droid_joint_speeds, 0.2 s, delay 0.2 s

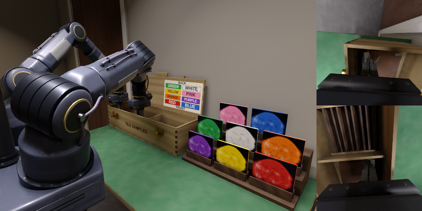R joints -25 84 27 45 -47 71 -36, 544 159 80, 0 0 -100, -100 0 0, 2. L joints 11 49 -11 78 -14 48 -99, 542 359 80, 0 -1 -100, 100 0 0, 2. Torso joints 572. Base. Camera -38 -610 412, 66 71 -25, 73 -68 -3

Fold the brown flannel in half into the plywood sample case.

[0.00, 0.01, 0.00, -0.02, 0.00, 0.01, -0.01, 0.92, 0.03, 0.00, 0.02, -0.02, 0.02, 0.02, -0.03, 0.94, 0.000, 0.000, 0.000, 0.00]
